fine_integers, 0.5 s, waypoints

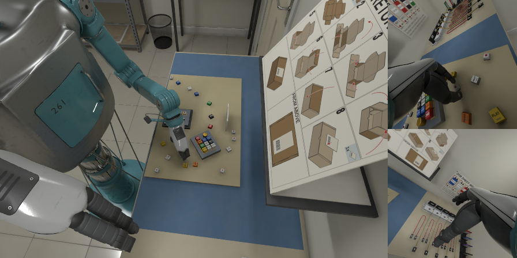R 472 -287 529, 0 0 -100, 100 0 0, 96, tips 15 -12 123, 21 106 124, 4 106 125. L 423 69 27, -1 0 -100, -73 68 1, 15, tips 16 -25 124, 15 -67 125, 7 -43 74. Base. Camera 628 -307 818, -20 52 -83, 95 32 -3
47222,-28708,52928,-22200,-22213,15,9600,1504,-1202,12308,2121,10563,12425,405,10632,12533,42262,6925,2667,12487,-28775,-86,1493,1556,-2530,12376,1537,-6711,12515,656,-4335,7398,0,0,0

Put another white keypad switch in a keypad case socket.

47207,-28725,52917,-22200,-22212,12,9600,1500,-1198,12309,2123,10560,12426,403,10630,12534,42312,6958,2510,12491,-28770,-75,659,1459,-3017,12382,1546,-5949,12524,652,-4335,7408,-1,-5,0
